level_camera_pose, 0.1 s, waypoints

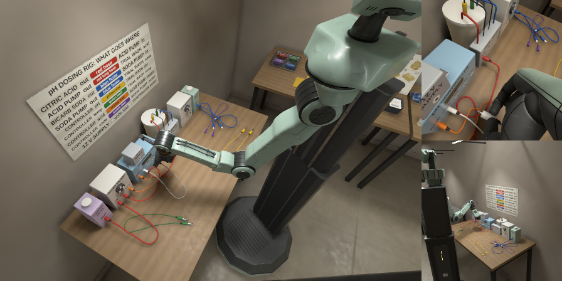R -225 946 602, -41 88 -25, 37 41 83, 0, tips 22 42 128, 25 67 130, 8 54 76, -13 52 68. Base. Camera 1976, 2 78 62, 100 -3 0
R444737400459588475537541583000t500500500i500500500m500500500r500500500 B500500500

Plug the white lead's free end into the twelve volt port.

R439738398460587472533542584000t501507497i502492495r500499500
